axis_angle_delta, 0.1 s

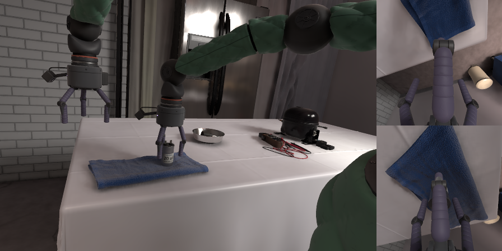R 602 235 51, 0 0 -100, -99 -12 0, 68. L 628 469 145, 0 0 -100, -99 -12 0, 102. Camera -34 449 295, 89 -39 -22, -38 -92 9

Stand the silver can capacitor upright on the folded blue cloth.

right position: 0.0 0.0 0.6; gripper: 7.2
left position: 0.0 0.0 0.0
